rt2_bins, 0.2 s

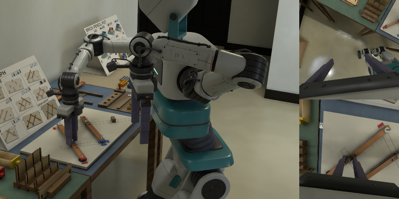R 462 -78 45, -1 -1 -100, -55 -83 1, 30. L 282 403 321, 0 0 -100, 0 -100 0, 128. Base. Camera 530 1625 942, -20 -90 -39, -98 20 4

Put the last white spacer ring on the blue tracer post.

0 128 128 136 128 128 128 196 128 128 128 128 128 128 0 128 128 128
